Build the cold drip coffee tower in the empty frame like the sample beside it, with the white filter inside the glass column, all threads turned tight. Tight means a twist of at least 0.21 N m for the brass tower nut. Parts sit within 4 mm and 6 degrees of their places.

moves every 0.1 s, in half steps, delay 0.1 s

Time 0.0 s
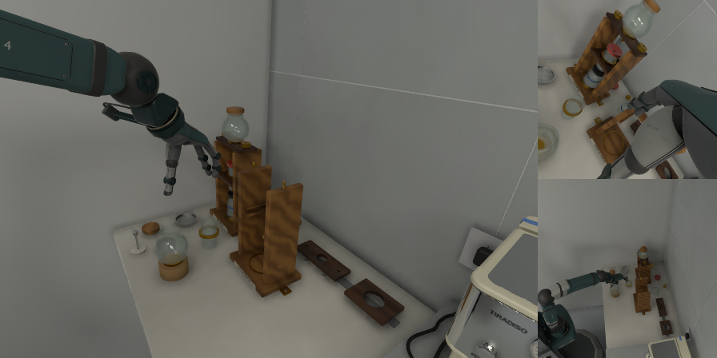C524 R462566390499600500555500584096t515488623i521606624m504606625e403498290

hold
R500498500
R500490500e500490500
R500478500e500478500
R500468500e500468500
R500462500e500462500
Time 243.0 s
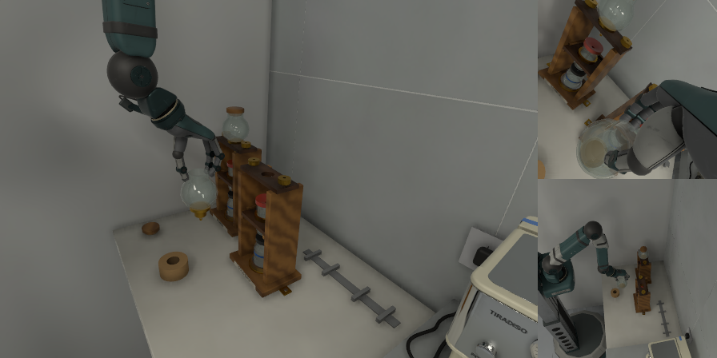C524 R467561400500600500576501565041t515518624i521573626m504574625e441420374

R567412501500510500500
R569414502500510500500
R572418506500510500500
R575428509500508500500
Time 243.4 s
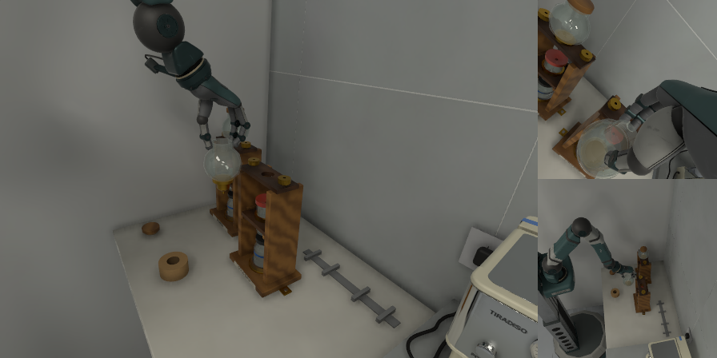C524 R479545401499600500580501559041t515518624i521573626m504574625e436410365

R578438513500506500500
R579458515501506498500
R575476518501506498500
R559492515501504498500
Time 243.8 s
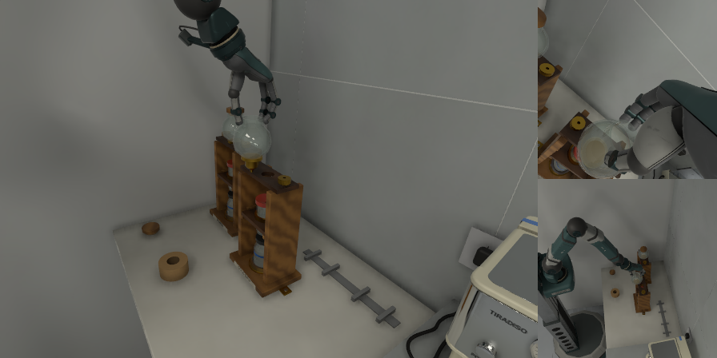C524 R494534404500600500583500555041t515518624i521573626m504574625e433406360

R539498511
R518500504
hold
hold
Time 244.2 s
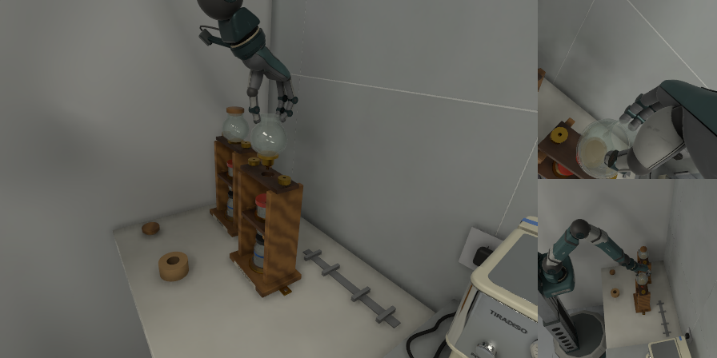C524 R502534406500600500584500554041t515518624i521573626m504574625e437409360

hold
R500502500
R501506498501500498500
R501508498
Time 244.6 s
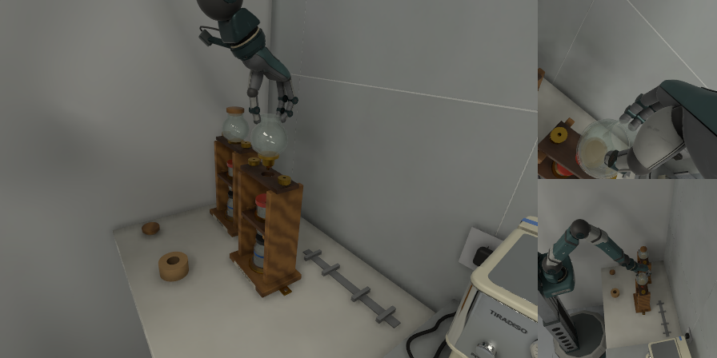C524 R502534406501600500584500554041t515518624i521573626m504574625e437409361

R501510498
R500510500
R500512500
R500510500
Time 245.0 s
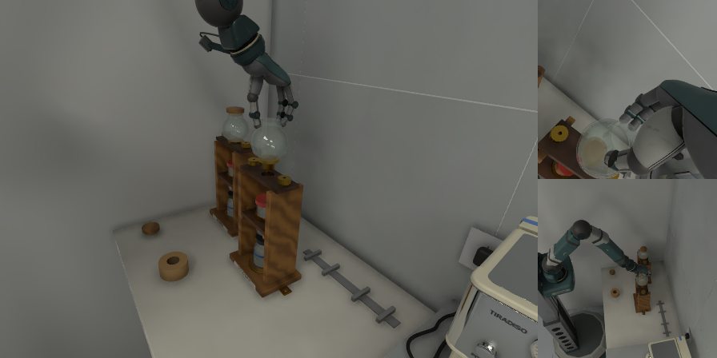C524 R502537406501600500584499554041t515518624i521573626m504574625e439411361

R498510499
R498510499
R500512500
R500510500
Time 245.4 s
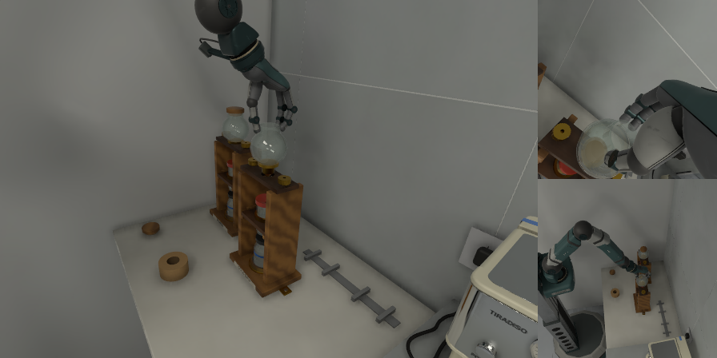C524 R502540406501600500584499554041t515518624i521573626m504574625e440412362

R500510500
R500510500
R500510500
R500510500
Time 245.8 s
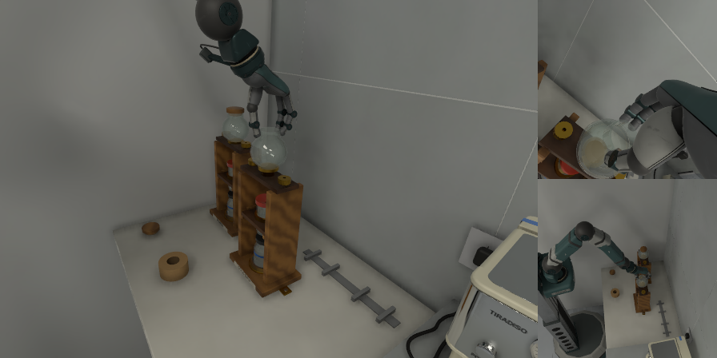C524 R502542406501600500584499554041t515518624i521573626m504574625e441413363

R501510498
R501510498
R500510500
R500508500
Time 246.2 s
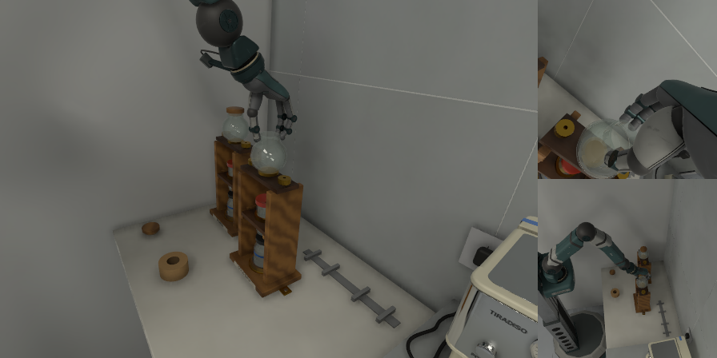C524 R502544406501600500584499554041t515518624i521573626m504574625e442415364

hold
hold
R498498499t500514498i499491498m501496499
Rt500506499i500496499m500498499
R500498500t500499500i500501500m500501500
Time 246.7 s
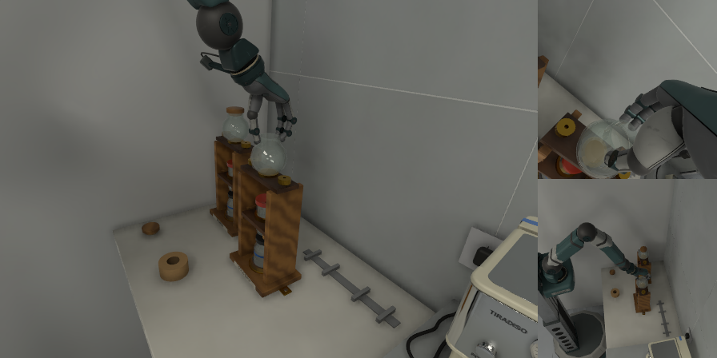C524 R502545406501600500584499554041t515518624i521573626m504574625e443415364

R500496500t500497500i500503500m500503500
Rt500496500i500504500m500504500
R500494500t501488500i500514500m500513500
R500484500t501485500i500517500m500516500
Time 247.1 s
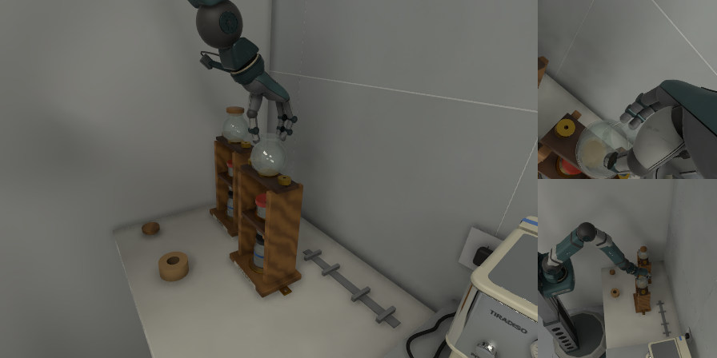C524 R502544406501600500584499554049t514514624i521577626m504578625e443415364

R500472500
R497468503t500494500m500506500
R492474508500498500500
R480494520500494500500
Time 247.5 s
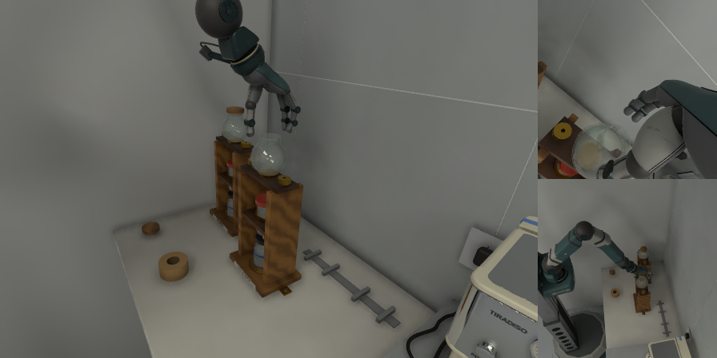C524 R501539406501600500584499554077t515501624i521593626m504593625e439411362

R467514534500490500500
R449536545500486500500
R433552551500482500500
R424564547500482500500
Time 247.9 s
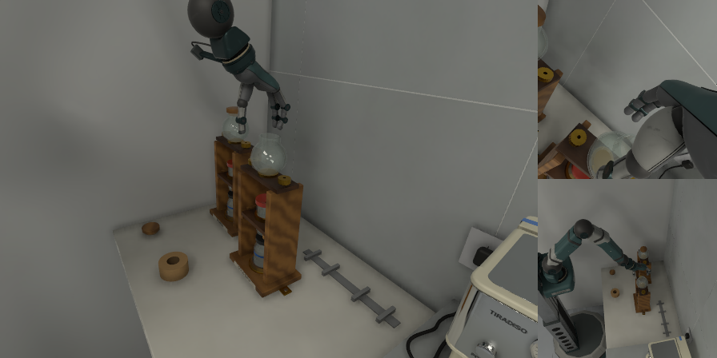C524 R493543414501600500579499561077t515501625i521593626m504593625e439414369

R420570543500482500500
R417576535500482500500
R416578532500482500500
R416580531502482501500
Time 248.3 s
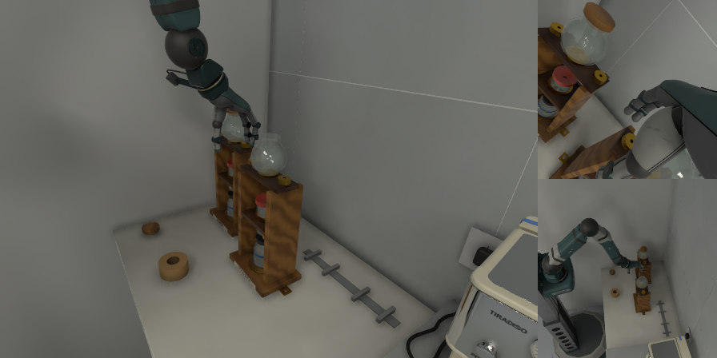C524 R477558421501600500570499571077t515501625i521593626m504593625e439424380

R416580531502482501500
R417580529500482500500
R417578529500480500500
R417578529500480500500
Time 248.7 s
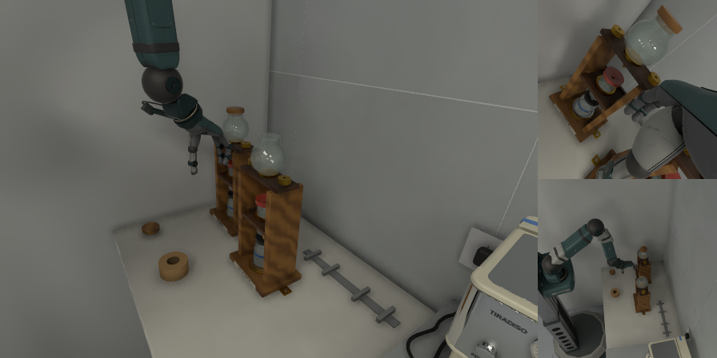C524 R462573426501600500562499579077t515501625i521593626m504593625e438433390

R417578529499480502500
R417578529499480502500
R417580529502480501500
R415580528502480501500
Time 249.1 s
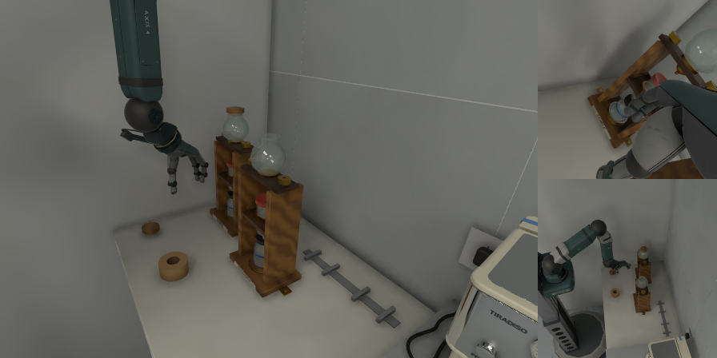C524 R444591433501600500548500588077t515501625i521593626m504593625e430453404

R415578528500478500500
R417576529500478500500
R418578527500480500500
R423572525499482502500
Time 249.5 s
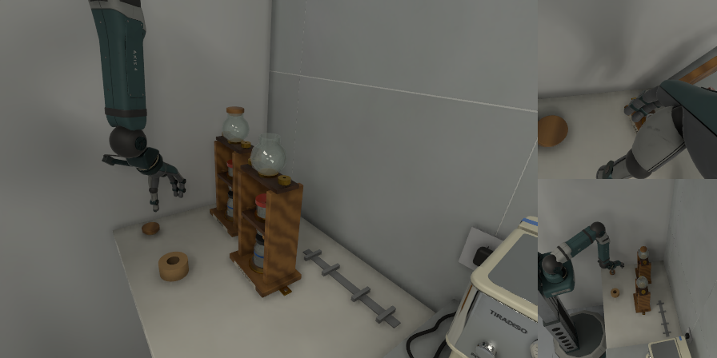C524 R427608438501600500534500594077t515501625i521593626m504593625e420469412

R430564524500482500500
R446548518502486501500
R463532510502492501500
R481514504
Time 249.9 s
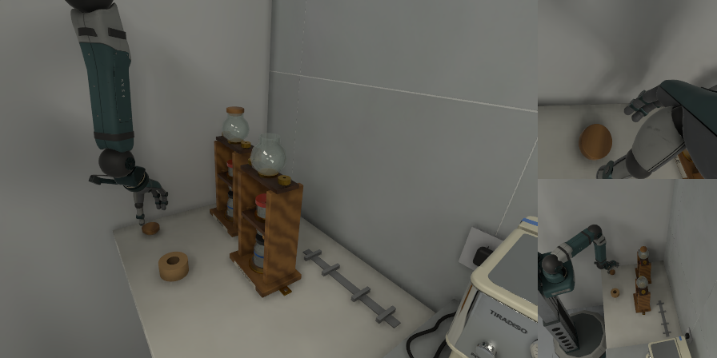C524 R415620442500600500523500597077t515501625i521593626m504593625e411480414

R492504503500498500500
hold
hold
R501516498t500504500i500496500m500495500
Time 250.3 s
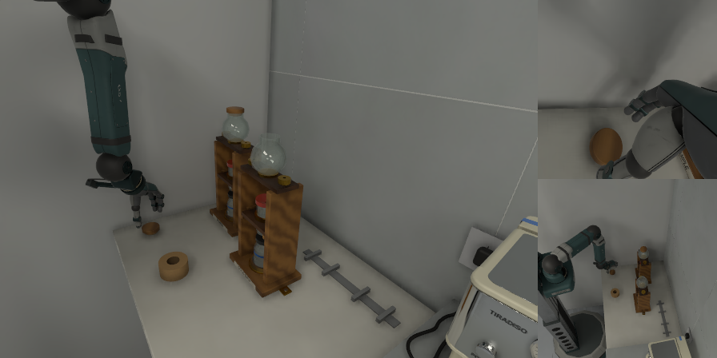C524 R413621443500600500522500598077t515501625i521593626m504593625e410480415

R501534498
R501542498t500504500i500496500m500495500
R501540498t500504500i500496500m500495500
R501528498t500504500i500496500m500495500
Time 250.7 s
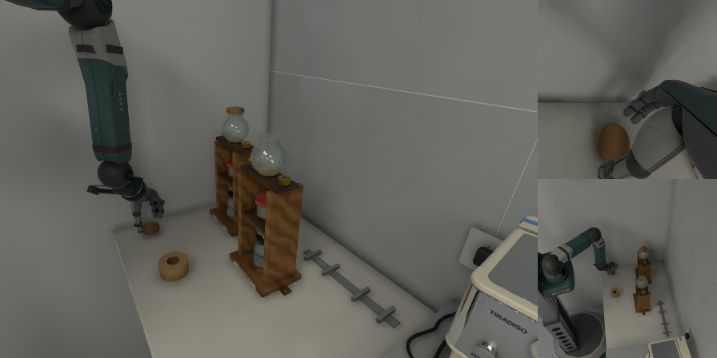C524 R413628443500600500522500598069t515505625i521589626m504588625e410488414

R500514500t500504500i500496500m500495500
R500504500t500504500i500496500m500495500
R500502500t500504500i500496500m500495500
Rt500504500i500496500m500495500
